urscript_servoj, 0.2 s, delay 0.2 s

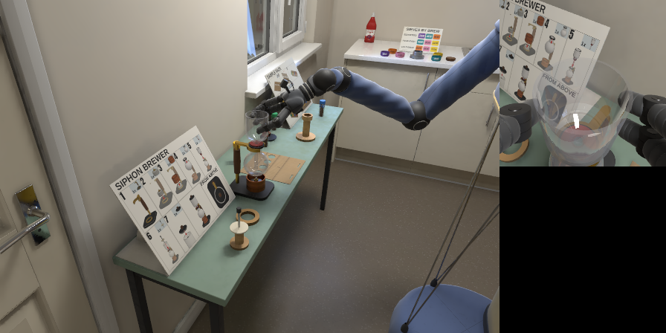R joints 30 10 -36 104 -32 -57 136, 870 159 278, 70 49 -53, 58 -82 1, 71, tips 0 -49 176, 15 44 178, -15 45 178. Torso joints 820. Base. Camera 423 1225 775, 36 -79 -50, -91 -41 0
servoj([0.5156, 0.1800, -0.6337, 1.8130, -0.5656, -0.9924, 2.3746])
rq_move(136)
set_thumb([0.000, -0.049, 0.176])
set_index([0.015, 0.044, 0.178])
set_middle([-0.015, 0.045, 0.178])
set_torso([0.820])
set_base([0.000, 0.000, 0.0000])

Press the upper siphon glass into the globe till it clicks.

servoj([0.5231, 0.1784, -0.6306, 1.8188, -0.5902, -1.0051, 2.3967])
rq_move(160)
set_thumb([0.000, -0.022, 0.171])
set_index([0.015, 0.023, 0.175])
set_middle([-0.015, 0.025, 0.175])
